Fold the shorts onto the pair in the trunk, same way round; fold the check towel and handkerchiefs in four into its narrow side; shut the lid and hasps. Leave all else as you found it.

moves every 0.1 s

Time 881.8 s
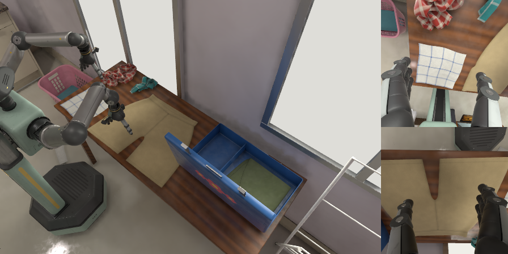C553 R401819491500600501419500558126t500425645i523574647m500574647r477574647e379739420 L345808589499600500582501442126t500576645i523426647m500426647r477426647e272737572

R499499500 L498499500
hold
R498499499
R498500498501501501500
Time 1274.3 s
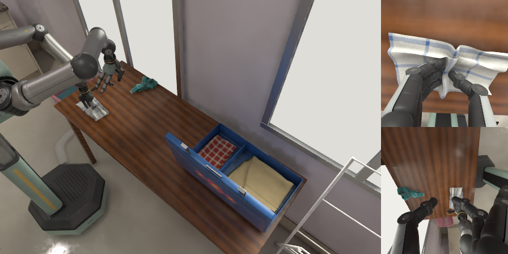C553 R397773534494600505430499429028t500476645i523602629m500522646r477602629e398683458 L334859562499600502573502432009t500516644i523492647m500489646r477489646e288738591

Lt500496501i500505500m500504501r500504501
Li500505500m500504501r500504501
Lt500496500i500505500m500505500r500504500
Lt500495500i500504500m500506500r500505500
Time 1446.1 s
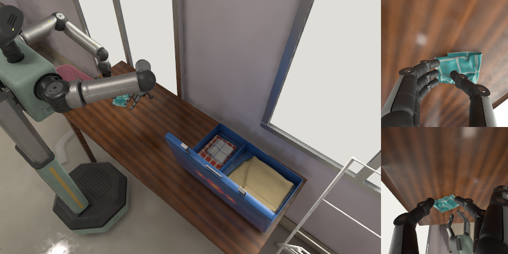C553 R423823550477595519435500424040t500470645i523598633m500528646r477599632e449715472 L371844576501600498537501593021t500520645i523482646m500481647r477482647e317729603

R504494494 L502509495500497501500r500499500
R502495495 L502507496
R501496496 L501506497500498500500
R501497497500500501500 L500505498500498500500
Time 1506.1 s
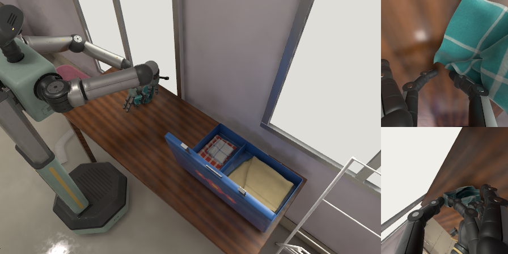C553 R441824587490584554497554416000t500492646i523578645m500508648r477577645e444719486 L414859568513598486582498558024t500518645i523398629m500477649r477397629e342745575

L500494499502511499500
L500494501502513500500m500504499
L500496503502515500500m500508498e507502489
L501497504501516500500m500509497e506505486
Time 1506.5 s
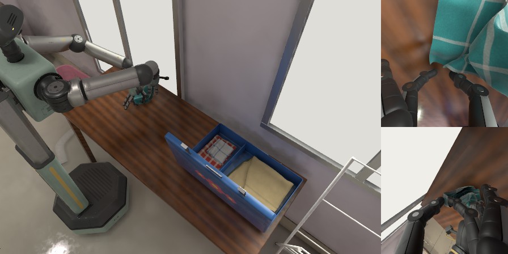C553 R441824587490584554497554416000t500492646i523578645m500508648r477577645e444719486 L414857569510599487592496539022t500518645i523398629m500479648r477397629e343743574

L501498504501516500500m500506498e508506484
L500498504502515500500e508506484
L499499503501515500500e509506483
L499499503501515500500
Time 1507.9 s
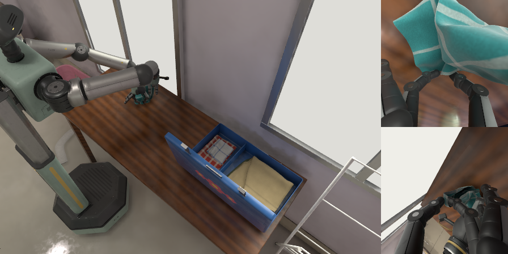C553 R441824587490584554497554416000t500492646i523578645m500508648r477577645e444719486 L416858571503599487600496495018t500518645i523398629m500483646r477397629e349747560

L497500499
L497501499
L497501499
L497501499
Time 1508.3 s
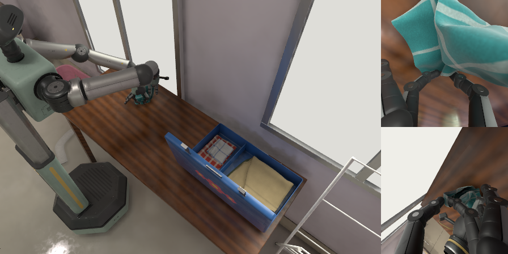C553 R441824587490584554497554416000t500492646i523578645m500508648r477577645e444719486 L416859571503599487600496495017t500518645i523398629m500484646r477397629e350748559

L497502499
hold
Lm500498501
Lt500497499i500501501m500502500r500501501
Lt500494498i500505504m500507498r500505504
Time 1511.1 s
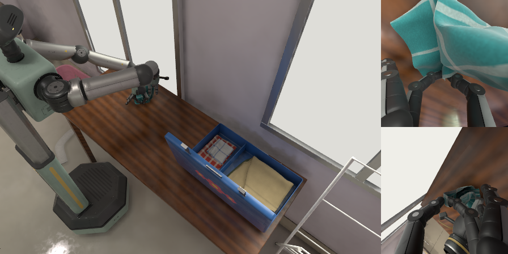C553 R441824587490584554497554416000t500492646i523578645m500508648r477577645e444719486 L417860571503599487600496495000t500510643i523404635m500494644r477403634e350749558

Li500505504m500513494r500506505
Lt500492497i500503502m500510496r500507504
Lt500496498i500503502m500505498r500507504
Lt500497499m500504499r500503502
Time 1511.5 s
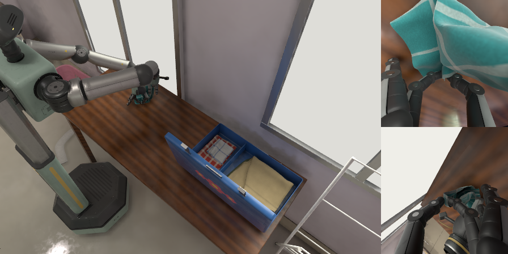C553 R441824587490584554497554416000t500492646i523578645m500508648r477577645e444719486 L417860571503599487600496495000t500510644i523410639m500493644r477413641e350749558

Li500502501
Lr500495497
Lt500495499i500502501m500506498
Lt500494498i500504502m500508497r500497498
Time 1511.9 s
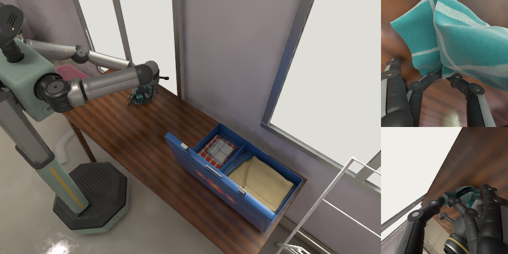C553 R441824587490584554497554416000t500492646i523578645m500508648r477577645e444719486 L417860571503599487600496495000t500510644i523412640m500493645r477413641e350749558

Lt500492497m500510496
Lt500491496i500504502m500512494
Lt500489495i500505502m500514493
Lm500515493r500501500
Li500505503
Li500506503r500502501
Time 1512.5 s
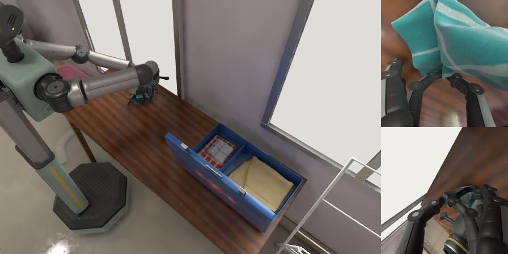C553 R441824587490584554497554416000t500492646i523578645m500508648r477577645e444719486 L416860571503599487600496495000t500510644i523416642m500493645r477412640e350749558

Lr500505503
Li500504502r500506503
Li500505502r500504502
Lr500503501
Lr500503501
Lr500503501
Lr500503501
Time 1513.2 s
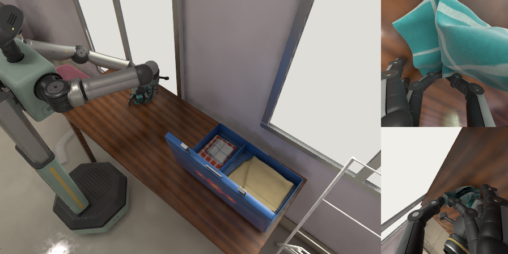C553 R441824587490584554497554416000t500492646i523578645m500508648r477577645e444719486 L416859571503599487600497495000t500510644i523419643m500493645r477421645e350749557

Lr500502501
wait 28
L498499499
L498498499
hold
L497498499
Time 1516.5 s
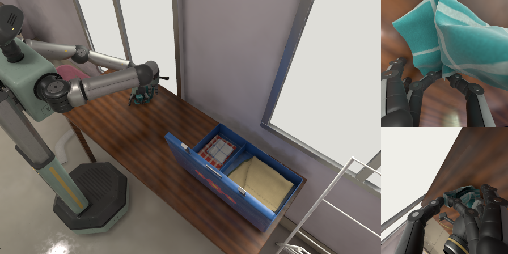C553 R441824587490584554497554416000t500492646i523578645m500508648r477577645e444719486 L416859571503599487600497495000t500510644i523419644m500493645r477422645e350749558

hold
L498497500
hold
hold
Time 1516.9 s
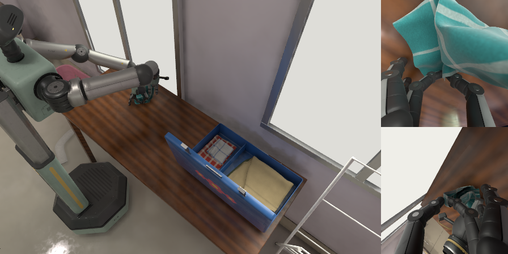C553 R441824587490584554497554416000t500492646i523578645m500508648r477577645e444719486 L417859572503599487600496495000t500510644i523421644m500493645r477422645e350748558

L497499499
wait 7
L497495499500499500500
L496492499500497501500
L496489500499494501500
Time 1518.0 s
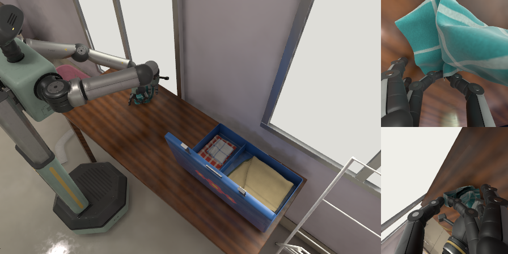C553 R441824587490584554497554416000t500492646i523578645m500508648r477577645e444719486 L416858571502599487600497497000t500510644i523422645m500493645r477422645e350747559

L495487499499492501500t500491496m500512494
L493486498499490502500t500494498m500507497r500501500
L491485499498488502500t500496498m500505498r500499500
L490486499498488501500i500499500
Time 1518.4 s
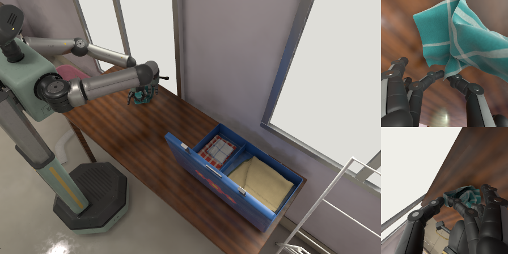C553 R441824587489584554497554416000t500492646i523578645m500508648r477577645e444719486 L415853571502599486600499510000t500510644i523422645m500493645r477423645e348742566

L489486500499488500500r500498499
L487488499498487499500i500498499
L486488500498487499500r500499499
L487491500499489500500
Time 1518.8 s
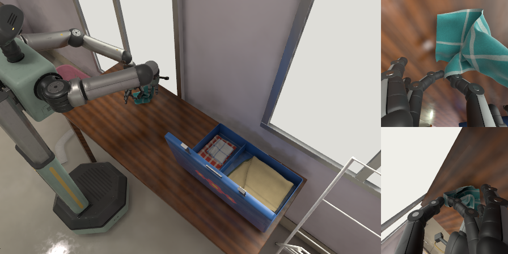C553 R441824587490584554497554416000t500492646i523578645m500508648r477577645e444719486 L410847571506599485595499531000t500510644i523421644m500493645r477421644e341737580

L489493500499492500500
L491496500499494500500
L493497500499495500500
L495498500
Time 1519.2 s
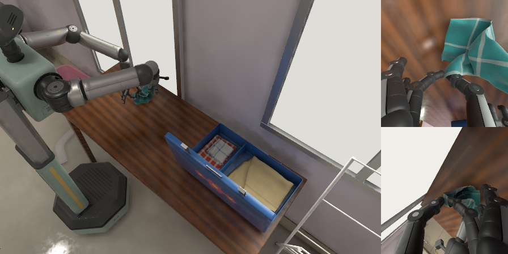C553 R441824587489584554497554416000t500492646i523578645m500508648r477577645e444719486 L407845571507598484591500541000t500510644i523420644m500493645r477420644e336737586

hold
hold
hold
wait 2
L499500500
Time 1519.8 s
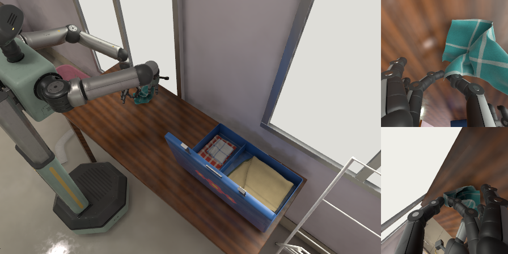C553 R441824587490584554497554416000t500492646i523578645m500508648r477577645e444719486 L407845571507598484591500541000t500510644i523420644m500493645r477420644e336737586

hold
hold
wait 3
R498499499499501500500 L497498500500501500500
R498498497 L495497500501503499500
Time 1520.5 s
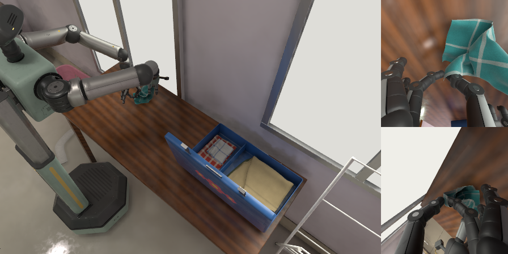C553 R441824587490584553496553415000t500492646i523578645m500508648r477577645e444719486 L406846571507598484591500541000t500510644i523420644m500493645r477420644e336737586

R497497495499502501500 L492497501501504499500
R496497494498503501500 L490496501501505499500
R495497493497503502500 L488494502501507499500
R495496491496504502500 L486493502501509499500
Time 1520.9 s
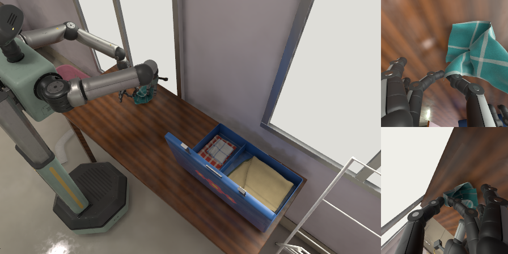C553 R439824584490586550491550414000t500492646i523578645m500508648r477577645e445718485 L402844572507599485595498531000t500510644i523420644m500493645r477420644e333734589

R494495489496505502500 L484492502501510499500
R493494488495505503500 L483491502501511499500
R491494487495505503500 L482489502501512499500
R491493487495506503500 L482488502502512499500
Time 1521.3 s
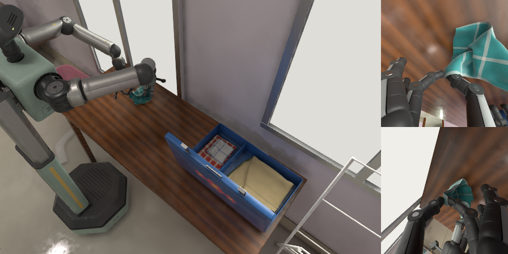C553 R436822578490589545482543412000t500492646i523578645m500508648r477577645e446716482 L395840573506599486599496514000t500510644i523420644m500493645r477420644e328730595

R490493487495506503500 L482489501502512499500
R490493487495505503500 L482488501501512499500
R490493486495505503500 L482487501501512499500
R489492486494505503500 L483486500502512498500
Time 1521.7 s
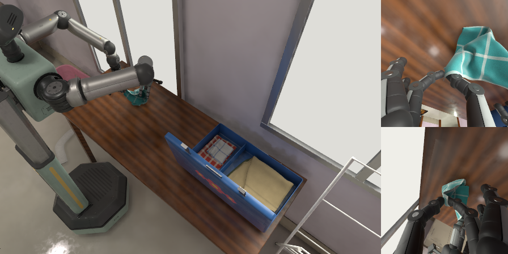C553 R433819572489591539472535411000t500492646i523578645m500508648r477577645e447713480 L388835574506599487600494496000t500510644i523420644m500493645r477420644e323724599

R488492486495505502500 L483486500502512499500
R488491486495505501500 L483485500502513499500
R487491486495505502500 L482484499502514499500
R485490486495505502500 L482483499502514499500
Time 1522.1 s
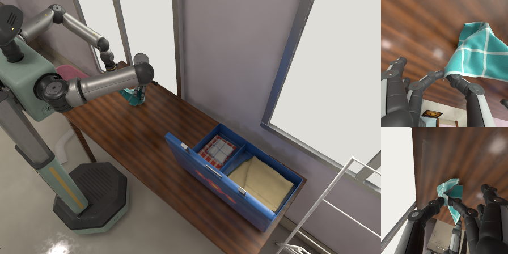C553 R427815566489594533464528411000t500492646i523578645m500508648r477577645e447710478 L380828574505599489597492475000t500510644i523420644m500493645r477420644e318717603

R483489486495505501500 L482481499502514499500
R482489486496505501500 L482480499502513499500
R481488486496505502500 L482479498502514499500
R482487486495505502500 L483480498502514498500
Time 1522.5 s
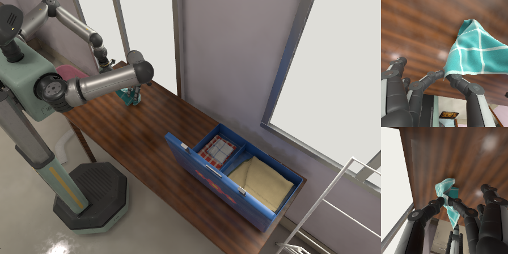C553 R420811560489595528457521412000t500492646i523578645m500508648r477577645e447707477 L373819573506599491589491455000t500510644i523420644m500493645r477420644e312709606

R482488485495505502500 L484481498502514498500
R481489485495504502500 L484481498503513499500
R483489486495504501500 L485482497503513499500
R483489486496505501500e497491504 L485483497502514499500
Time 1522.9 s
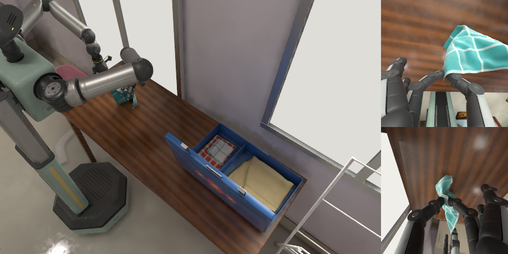C553 R412806554489597522450514414000t500492646i523578645m500508648r477577645e447704476 L367811573507600494578491437000t500510644i523420644m500493645r477420644e307702607

R483490485496505501500 L486484497501514500500
R483490485496504501500 L486484497501514501500
R484490486496504501500 L487485496502514500500
R484490486497504500500 L488486496502514500500e493485499
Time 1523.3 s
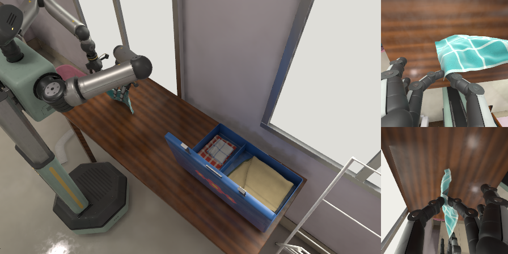C553 R406802548489598518445509417000t500492646i523578645m500508648r477577645e446701476 L362806572505600495564493424000t500510644i523420644m500493645r477420644e302696607

R484490486497504500500 L487486496502514501500e496485497
R484490485496503500500 L487486496502514501500e495488498
R483490485496503501500 L488487496501514500500e492488499
R484490486497504501500 L489488496501513500500
